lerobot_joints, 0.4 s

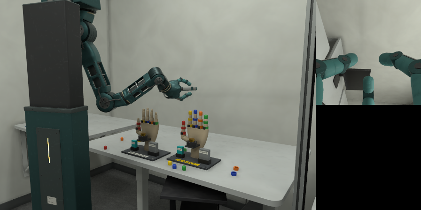R joints 79 13 112 45 -92 -15, 344 -454 362, 80 -60 -2, -23 -34 91, 38, tips 0 -28 152, 24 14 152, -24 14 152. Torso joints 740. Base. Camera -947 -744 459, 93 34 -14, 34 -94 0
{"j1.pos": 79.5, "j2.pos": 13.1, "j3.pos": 112.1, "j4.pos": 44.7, "j5.pos": -92.4, "j6.pos": -15.1, "grip.pos": 26, "thumb_x.pos": 0.0, "thumb_y.pos": -27.5, "thumb_z.pos": 152.3, "index_x.pos": 23.8, "index_y.pos": 13.8, "index_z.pos": 152.2, "middle_x.pos": -23.9, "middle_y.pos": 13.8, "middle_z.pos": 152.2, "t1.pos": 740.2, "forward.pos": 0.0, "left.pos": 0.0, "turn_left.pos": 0.0}

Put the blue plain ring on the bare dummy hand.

{"j1.pos": 81.5, "j2.pos": 16.8, "j3.pos": 104.9, "j4.pos": 50.8, "j5.pos": -83.5, "j6.pos": 12.9, "grip.pos": 26, "thumb_x.pos": 0.0, "thumb_y.pos": -27.6, "thumb_z.pos": 152.3, "index_x.pos": 24.2, "index_y.pos": 13.3, "index_z.pos": 152.1, "middle_x.pos": -24.3, "middle_y.pos": 13.3, "middle_z.pos": 152.1, "t1.pos": 740.2, "forward.pos": 0.0, "left.pos": 0.0, "turn_left.pos": 0.0}
